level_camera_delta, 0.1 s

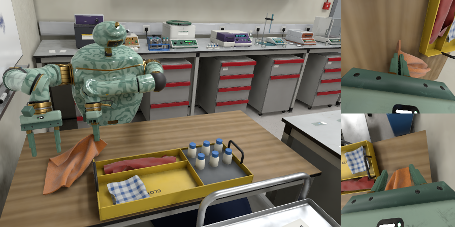R -369 475 659, 14 93 -34, -94 1 -35, 59. L -289 592 925, 13 93 -35, 9 -36 -93, 3. Base. Camera 1462, 2 44 90, 100 -5 0

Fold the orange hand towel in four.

R499500500500500500500 L499500500500500500501 B471540502
